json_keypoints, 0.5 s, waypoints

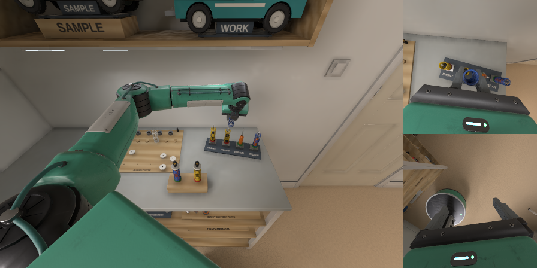R 414 -429 145, 0 0 -100, 0 -100 0, 110. L 744 230 212, 45 21 -87, 41 -91 0, 28. Base. Head 31 41. Camera 128 42 659, 64 38 -66, 51 -86 0
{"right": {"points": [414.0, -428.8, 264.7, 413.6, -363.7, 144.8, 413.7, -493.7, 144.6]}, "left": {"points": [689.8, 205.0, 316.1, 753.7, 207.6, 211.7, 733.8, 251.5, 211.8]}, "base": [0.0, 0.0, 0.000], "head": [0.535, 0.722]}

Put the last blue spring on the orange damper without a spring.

{"right": {"points": [413.6, -429.0, 264.6, 413.5, -363.9, 144.7, 413.6, -493.9, 144.6]}, "left": {"points": [719.3, 141.6, 305.3, 778.7, 155.7, 201.4, 770.7, 174.1, 201.3]}, "base": [0.0, -0.1, 0.000], "head": [0.532, 0.723]}
